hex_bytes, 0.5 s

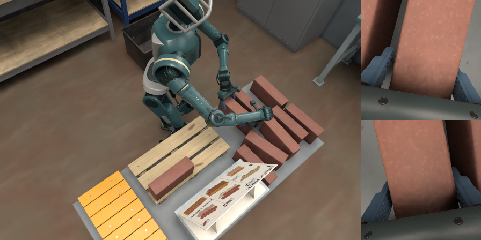R 450 1450 849, -28 91 32, 75 0 66, 74. L 356 1449 965, 28 90 -33, -74 -1 -67, 74. Base. Camera 1536, 3 86 50, 100 -4 0

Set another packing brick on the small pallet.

7FE8047FE800800800B0A80C8077FB800800800B0E800800800
